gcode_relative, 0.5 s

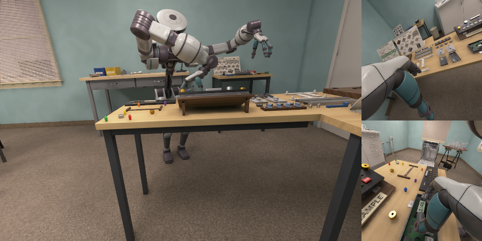R 663 -41 794, 35 -16 -92, -37 -93 2, 25, tips 24 27 134, 25 88 135, 9 55 79. L 520 573 1019, 0 0 -100, -100 0 0, 119, tips 22 14 152, 30 -130 154, 6 -130 154. Base. Camera 1595 -401 969, -91 27 -31, 30 95 -5

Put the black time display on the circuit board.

T1 G91 G1 X0.4 Y0.4 Z-5.0 A0.0 B0.0 C0.0 S9.5
T1 M100 (thumb) -0.8 -12.0 4.2
T1 M100 (index) -2.0 12.0 5.0
